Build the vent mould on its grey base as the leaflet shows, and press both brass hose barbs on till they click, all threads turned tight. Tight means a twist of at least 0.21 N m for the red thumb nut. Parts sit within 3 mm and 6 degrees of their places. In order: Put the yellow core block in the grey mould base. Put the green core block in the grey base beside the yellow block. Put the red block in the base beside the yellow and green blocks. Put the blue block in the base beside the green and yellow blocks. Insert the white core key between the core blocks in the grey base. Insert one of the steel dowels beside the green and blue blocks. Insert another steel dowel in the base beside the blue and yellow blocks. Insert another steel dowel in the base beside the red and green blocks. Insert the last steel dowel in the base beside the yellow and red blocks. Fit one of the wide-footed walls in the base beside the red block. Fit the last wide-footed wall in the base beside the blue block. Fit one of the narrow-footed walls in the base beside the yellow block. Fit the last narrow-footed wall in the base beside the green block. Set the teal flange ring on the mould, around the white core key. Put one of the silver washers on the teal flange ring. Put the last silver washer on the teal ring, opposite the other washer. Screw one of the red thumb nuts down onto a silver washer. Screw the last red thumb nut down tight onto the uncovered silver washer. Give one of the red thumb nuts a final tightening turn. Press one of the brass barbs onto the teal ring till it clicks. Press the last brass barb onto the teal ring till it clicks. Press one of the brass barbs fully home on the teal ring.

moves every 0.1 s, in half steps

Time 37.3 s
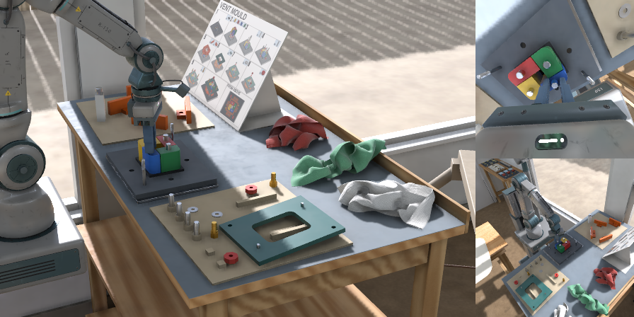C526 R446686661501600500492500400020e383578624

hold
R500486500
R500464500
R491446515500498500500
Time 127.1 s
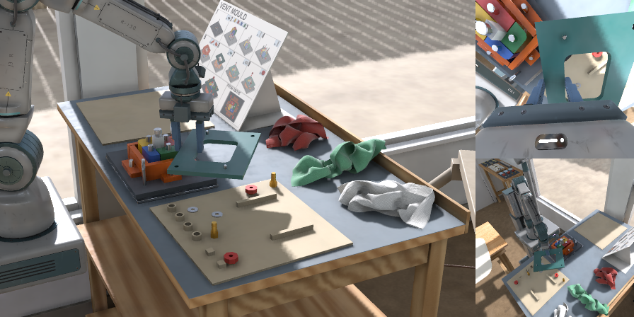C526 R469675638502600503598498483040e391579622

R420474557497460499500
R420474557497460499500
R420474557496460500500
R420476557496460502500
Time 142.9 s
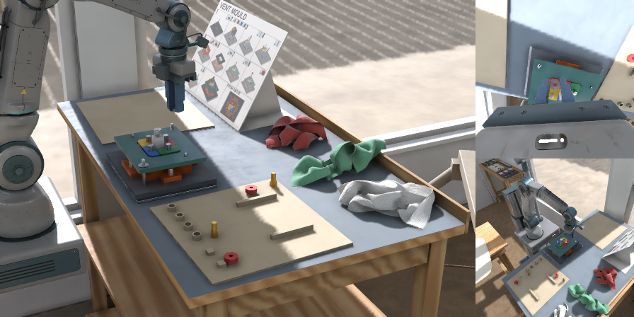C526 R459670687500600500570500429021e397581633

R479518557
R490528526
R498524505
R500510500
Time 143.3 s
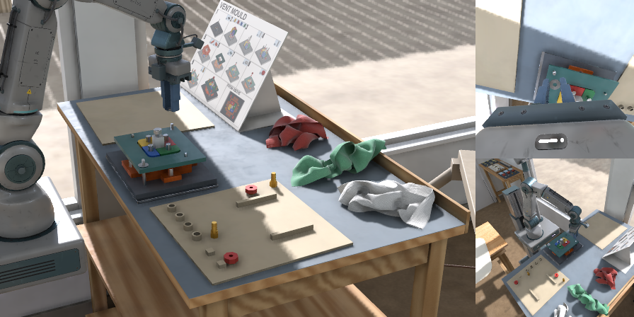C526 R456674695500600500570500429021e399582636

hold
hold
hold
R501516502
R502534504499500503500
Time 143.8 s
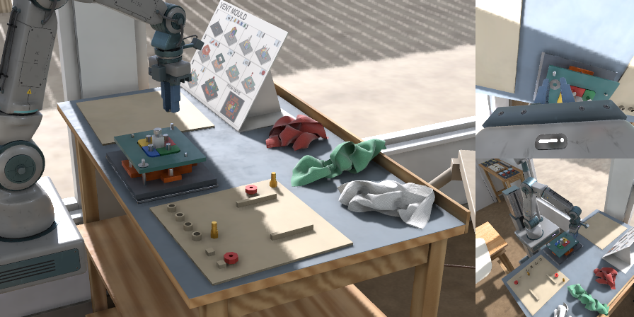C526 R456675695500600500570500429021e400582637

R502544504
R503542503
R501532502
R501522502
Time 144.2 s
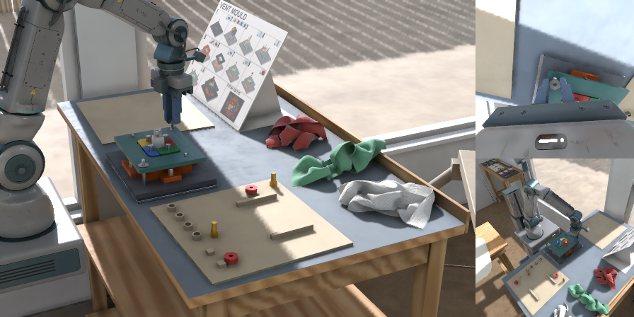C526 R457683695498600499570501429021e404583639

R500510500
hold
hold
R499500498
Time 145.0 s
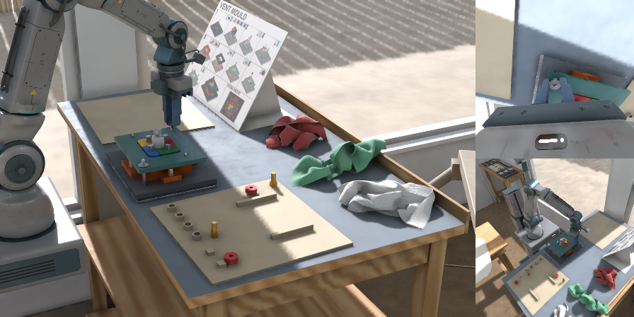C526 R457684695498600500570501429021e404584639

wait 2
R501500502
R503496501
R503500501
R500506500
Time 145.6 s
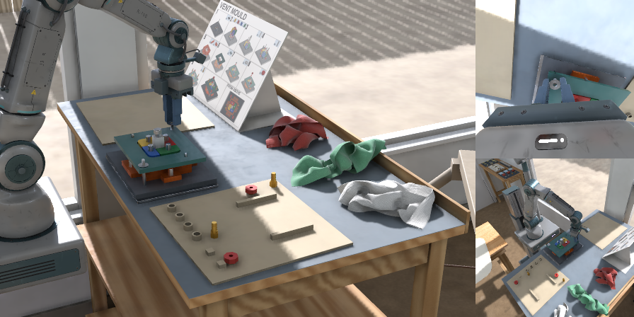C526 R457684695498600499570501429021e404584639

R500508500
hold
hold
R500492500
R500478500
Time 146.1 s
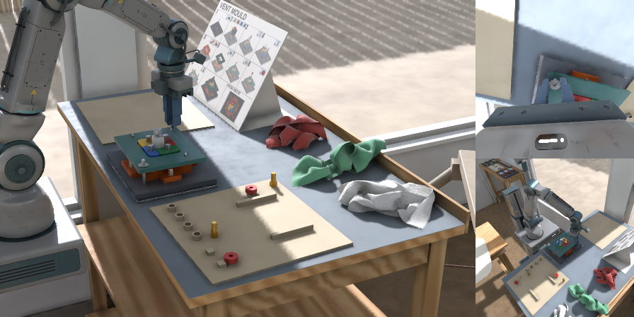C526 R457684695498600499570501429021e404584639

R500464500
R500460500
R500464500
R500472500
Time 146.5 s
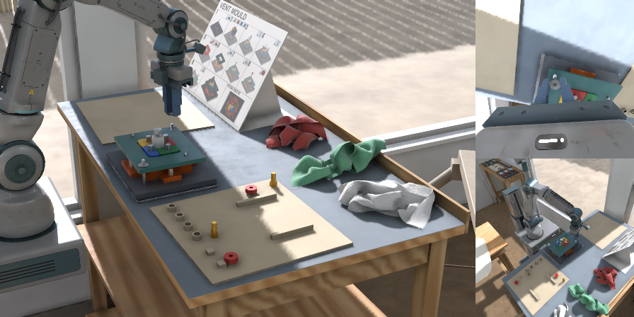C526 R457677695499600500570501429021e401583638

R500484500
hold
R500500500
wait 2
R500516500
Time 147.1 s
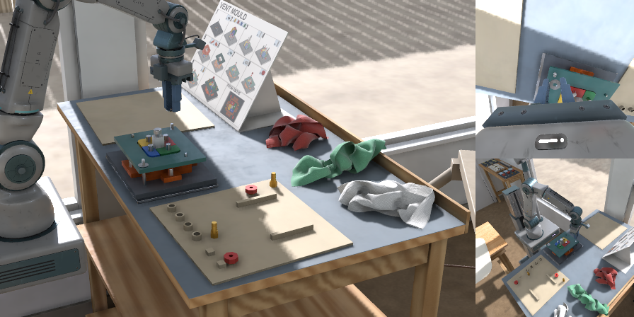C526 R457674696498600499570501429021e401582637

R499534498
R497544499498500501500
R498540501
R498532501
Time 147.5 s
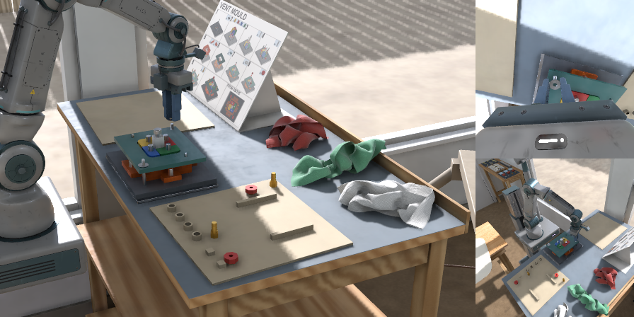C526 R457682695498600499570500429021e403583639

R500524500
hold
hold
R501500497
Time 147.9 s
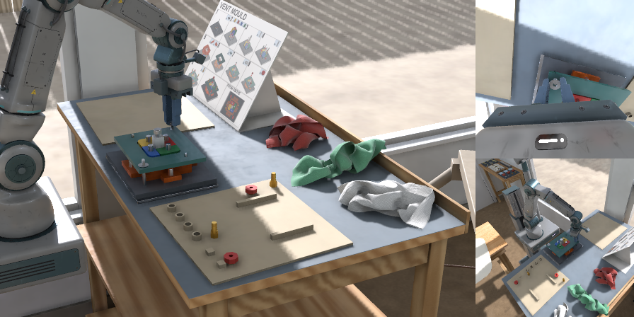C526 R457684696498600499570500429021e404584640

R501496497
R501500497
R499506498
hold
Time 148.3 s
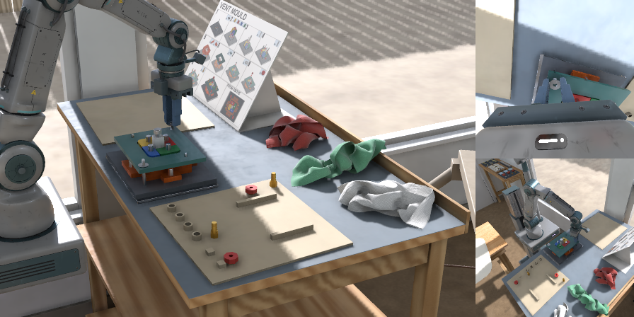C526 R457684695498600499570500429021e404584640

R500506500
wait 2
R500500500
R501496502
R501500502
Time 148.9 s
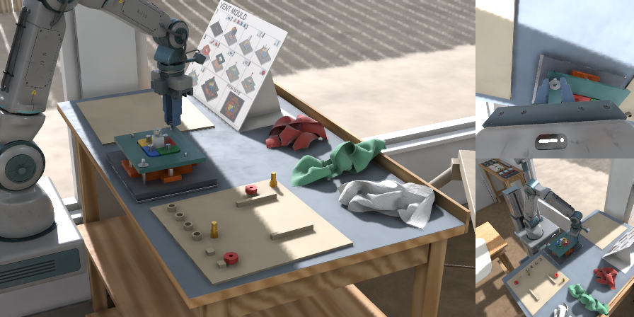C526 R457684695498600499570500429021e404584640

R500506500
R500508500
hold
hold
R500492500
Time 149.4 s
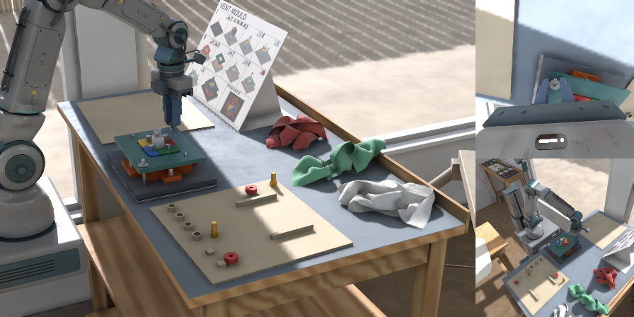C526 R457684695498600499570500429021e404584640

R500478500
R500464500
R500460500
R500464500
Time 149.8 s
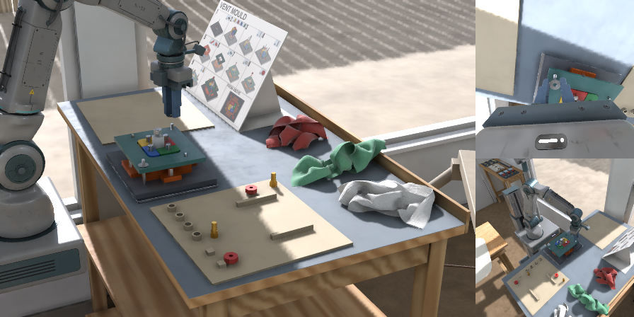C526 R457677696498600499570500429021e402583638

R500472500
R500482500
hold
hold
hold
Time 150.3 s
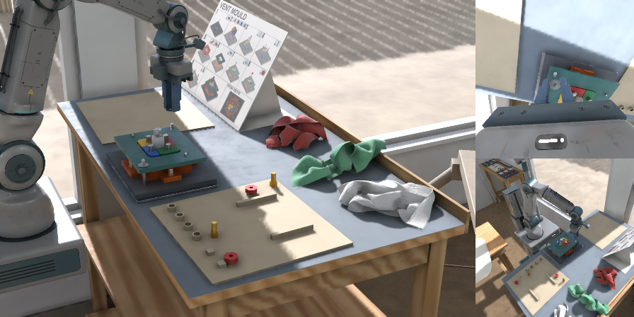C526 R457674696498600499570500429021e401582638

R499518498499500503500
R500534500495500504500
R502546499494500507500
R500542500493500505500e532512512
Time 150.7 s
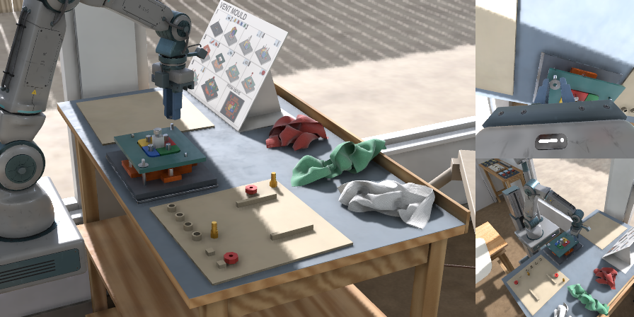C526 R457681696495600496570501429021e404584640

R499534498497500503500
R500522500
R501512502
hold
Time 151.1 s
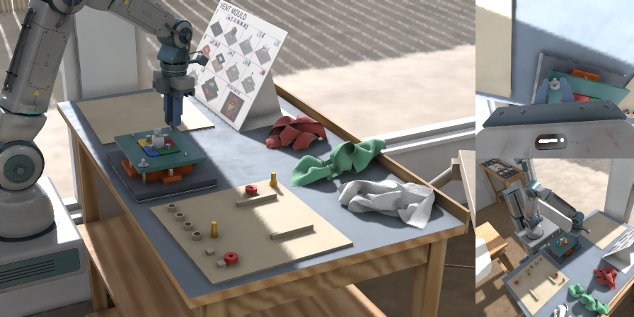C526 R457684695494600495570501429021e407585640

hold
R499500503
R499496503
R499500503
R500506500
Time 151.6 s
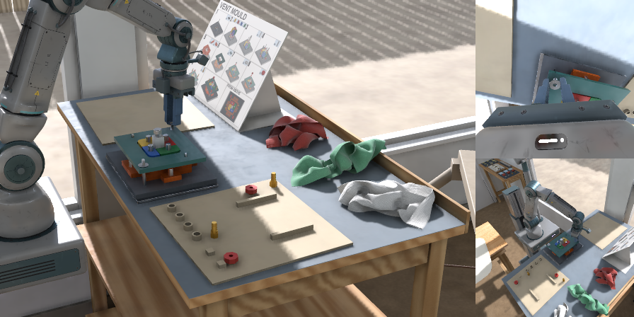C526 R457684696494600495570501429021e407585640

R500508500
hold
hold
R502500499
R501496497
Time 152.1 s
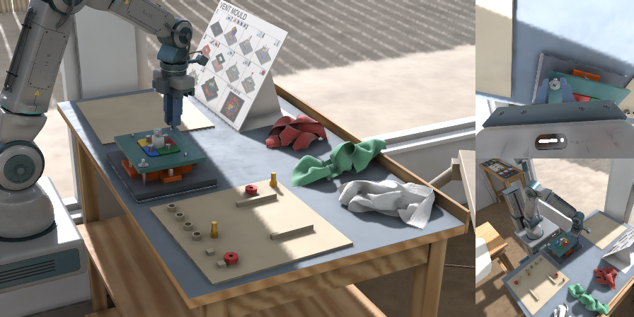C526 R457684696494600495570501429021e407585641

R501500497
R499506498
R500508500
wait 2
R501492502
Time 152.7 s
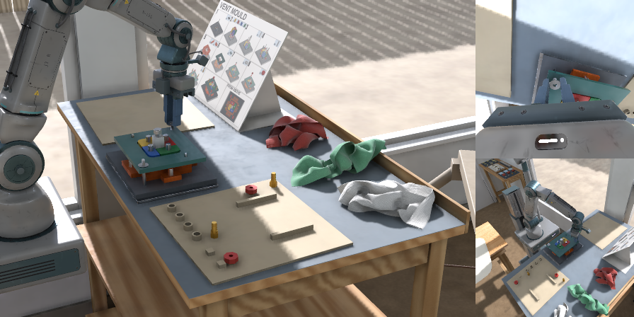C526 R457684695494600495570501429021e407585640

R501478502
R500464500
R499460498
R500464500
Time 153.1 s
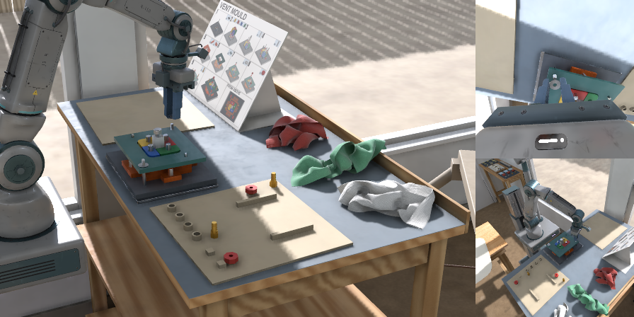C526 R457678695494600495570501429021e405584639

R500472500
R500484500
hold
hold
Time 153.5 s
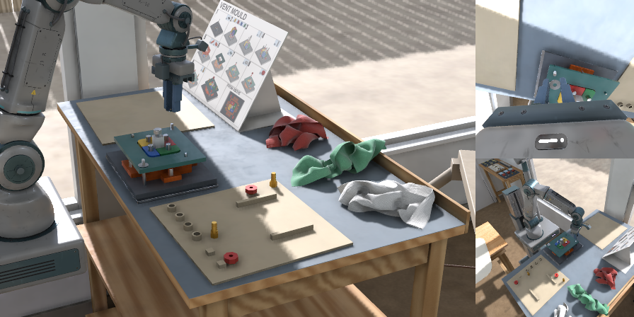C526 R457675695494600495570501429021e404583639

hold
R500516500
R500532500
R500544500
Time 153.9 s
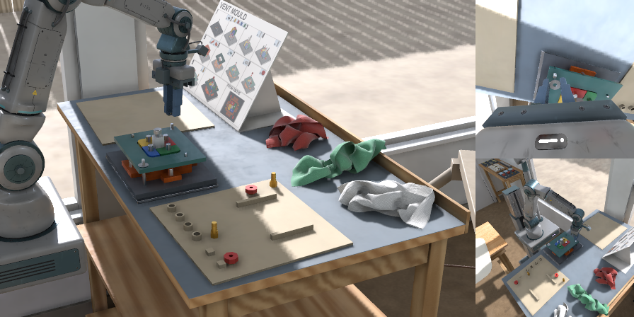C526 R457679695494600495570501429021e405584639

R500542500
R500534500
R500522500
R500510500
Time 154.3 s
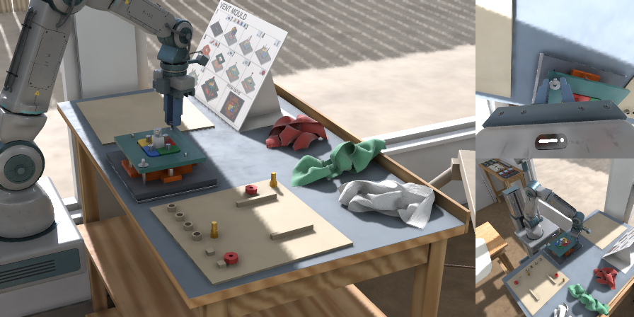C526 R457684695494600495570501429021e407585641

hold
R500506500498500501500
hold
hold
R500500500
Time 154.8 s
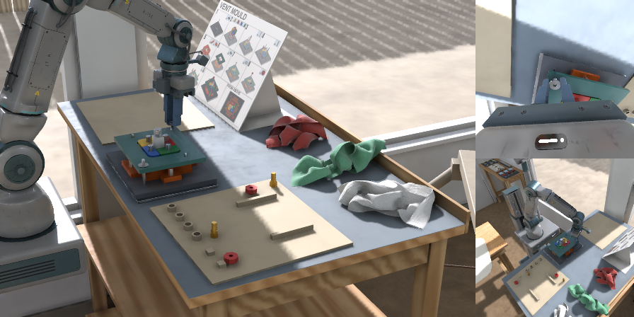C526 R457684695494600494570500429021e407585641

R499496498
R499500498
R499506498
R500508500
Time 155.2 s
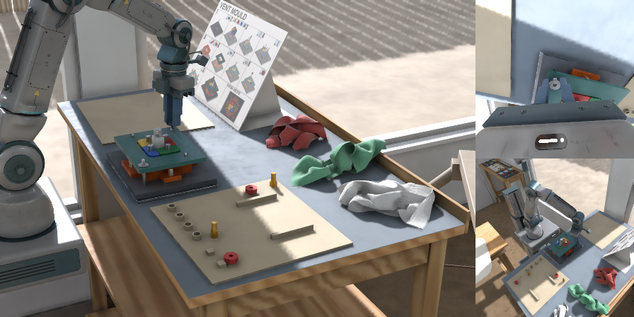C526 R457684695494600494570500429021e407585641

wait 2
R503500501
R503496503
R503500503
R500506500
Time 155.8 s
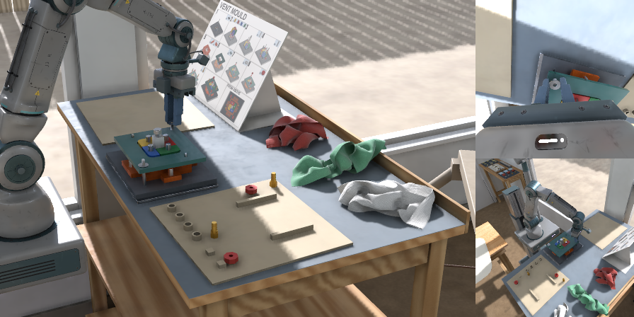C526 R457684696494600494570500429021e408585641

R500508500
hold
hold
hold
R500512500
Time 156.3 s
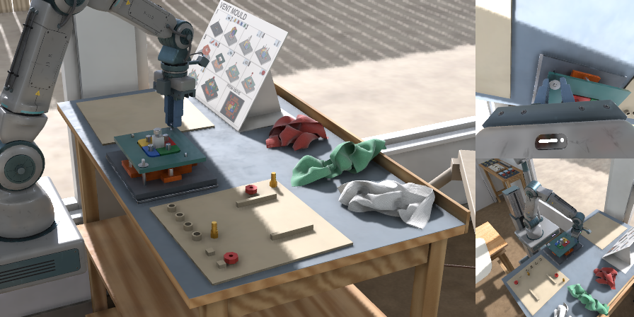C526 R457685696494600494570500429021e408585641

R500522500
R500520500
hold
hold
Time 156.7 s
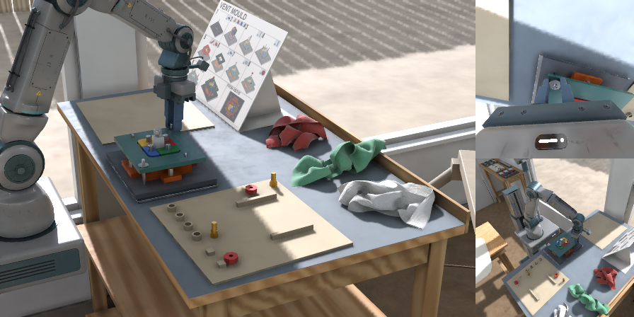C526 R457688696494600495570500429021e409586642

R499504498500500500510
hold
hold
hold
R497498499
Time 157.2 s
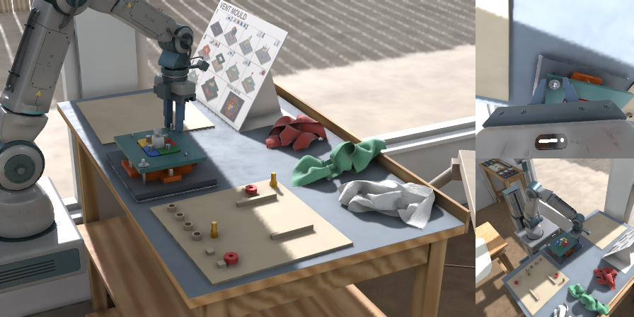C526 R457688696494600495570500429031e409586642

R500478500498498501500
R504454500500494500511
R521430484502486499500
R538428463502480499500
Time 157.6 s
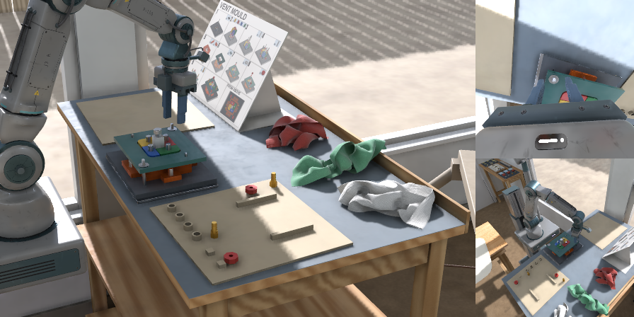C526 R458680695494600495573500432042e406584640

R559458437503474501500
R569496419503472501500
R577520407502470499500
R576526405504472498500
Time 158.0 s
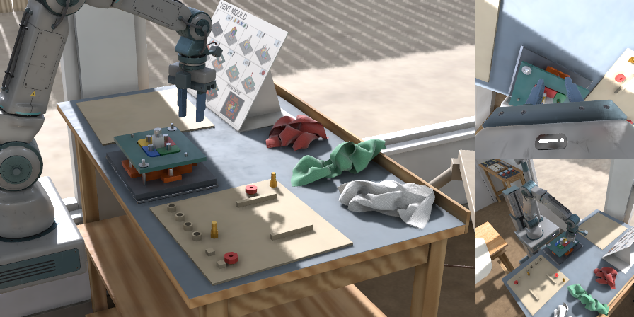C526 R471676680495600496585502447042e408584634

R577528407504472498500
R576528410502472499500
R576526410501470497500
R574528410503470497500
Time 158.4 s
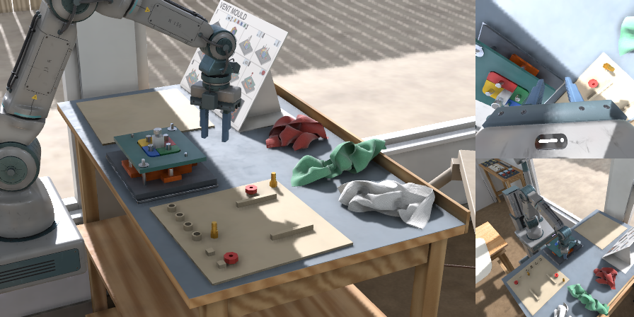C526 R486681662497600497593502464042e415586630

R575528408503470497500
R573528409503472497500
R568532417501474497500
R559538430501476497500
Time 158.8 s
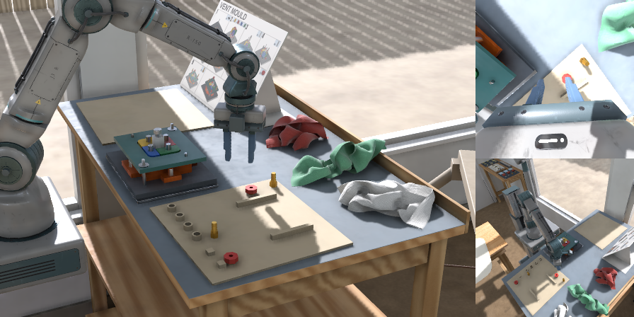C526 R501687644499600499599501483042e425591624

R537542455502482499500
R519540479502488499500
R504526494
hold
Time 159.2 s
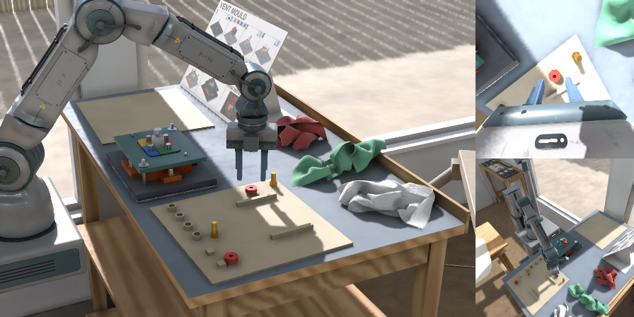C526 R506695638499600500600501493042e431594621

hold
hold
hold
R500520504
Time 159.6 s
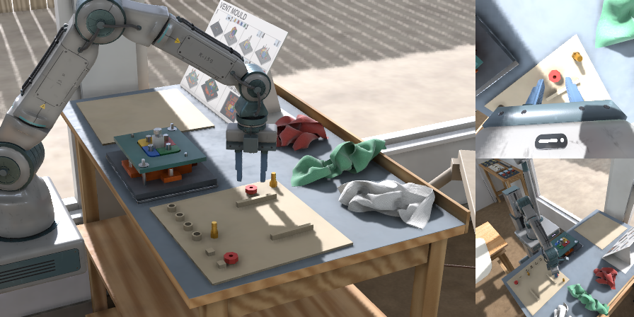C526 R506695638500600500600500493042e430594621

R501538506
R500544504
R500534500
R499518498
